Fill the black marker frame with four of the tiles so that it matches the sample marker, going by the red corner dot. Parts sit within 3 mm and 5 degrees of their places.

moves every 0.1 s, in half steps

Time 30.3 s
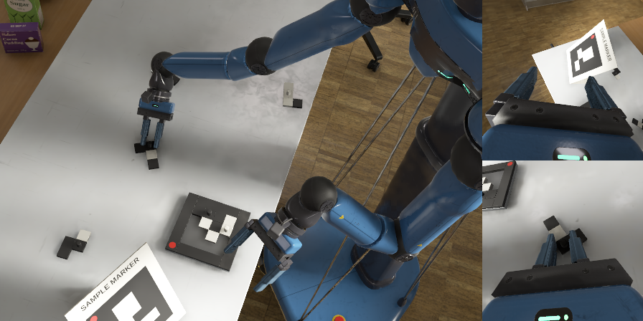C558 R468908514485564425402500519028e543831537 L529832390439564454440500580094e623849419

hold
R500500500500500500472
hold
hold
hold
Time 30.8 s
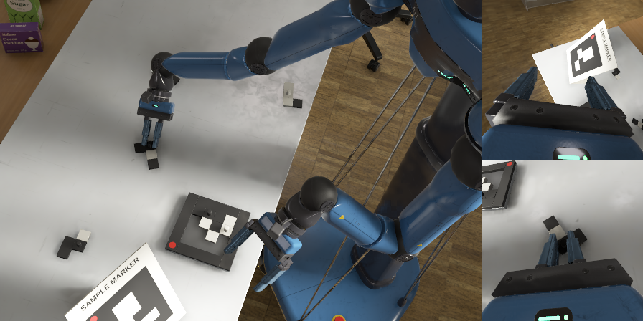C558 R468908514485564425402500519014e543830537 L529832390439564454440500580094e623849419

hold
hold
R500498500
R500490500
R500478500
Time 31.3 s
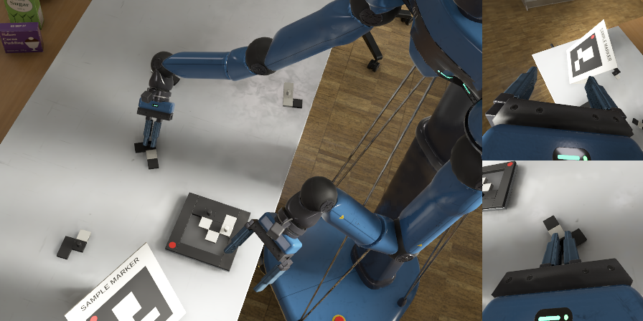C558 R468908514485564425402500519012e543831537 L529832390439564454440500580094e623849419

R500464500
R502454500
R502460500
R502474500
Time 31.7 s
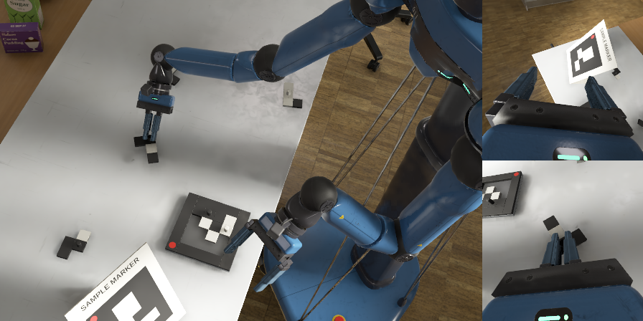C558 R468899514485564425402500519012e549835535 L529832390439564454440500580094e623849419

R500488500
R500496500
hold
hold
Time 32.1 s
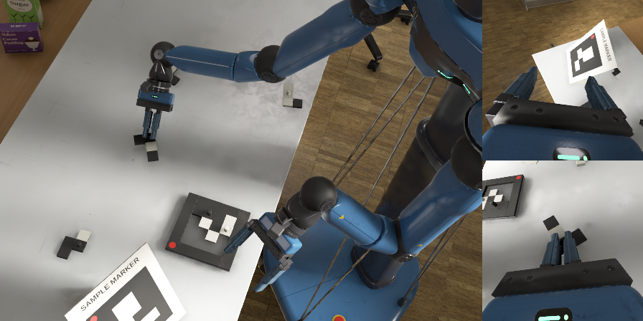C558 R468898514485564425402500519012e549835535 L529832390439564454440500580094e623849419

R498498494500502500500
R491496486498506502500
R485494475494508504500
R478490465492512506500
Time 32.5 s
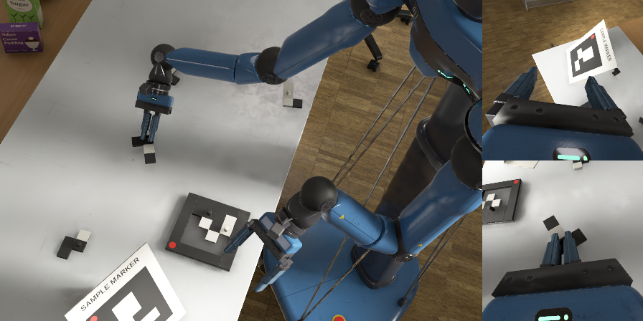C558 R466897511482562424403499523012e550836533 L529832390439564454440500580094e623849419

R469488454490518507500
R463488440488522509500
R458488430487528511500
R458486426485530511500
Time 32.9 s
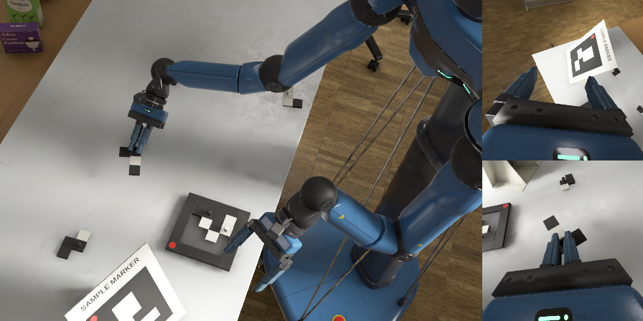C558 R458895498466555424408496538012e553839528 L529832390439564454440500580094e623849419

R462488424485532511500
R464490424485532513500
R470492428485532513500
R476494429485534511500
